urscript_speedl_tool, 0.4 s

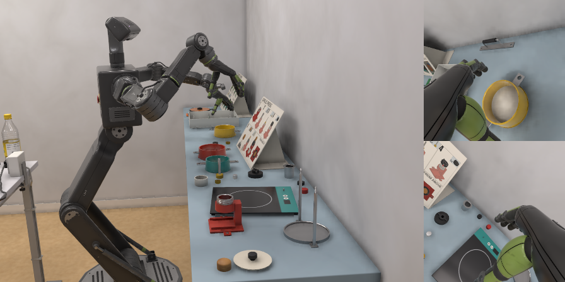R 42 277 1711, 0 100 0, 97 0 26, 96, tips 15 -12 123, 21 106 124, 4 106 125, -13 107 122, -28 104 102. L 47 517 2535, -1 100 0, -71 -1 -71, 96, tips 15 33 110, 21 -125 111, 4 -127 112, -13 -127 108, -30 -122 87. Base. Camera 664, -1 26 97, 100 3 0

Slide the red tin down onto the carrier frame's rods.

speedl(in_tool([0.001, 0.000, 0.000, 0.00, 0.00, 0.00]), a=5) # right
rq_move(0) # right
set_thumb([0.000, 0.000, 0.000]) # right
set_index([0.000, 0.000, 0.000]) # right
set_middle([0.000, 0.000, 0.000]) # right
set_ring([0.000, 0.000, 0.000]) # right
set_little([0.000, 0.000, 0.000]) # right
speedl(in_tool([-0.081, -0.110, 0.074, -0.01, -0.02, -0.16]), a=5) # left
rq_move(0) # left
set_thumb([0.000, 0.000, 0.000]) # left
set_index([0.000, 0.000, 0.000]) # left
set_middle([0.000, 0.000, 0.000]) # left
set_ring([0.000, 0.000, 0.000]) # left
set_little([0.000, 0.000, 0.000]) # left
set_base([0.000, 0.000, 0.000])
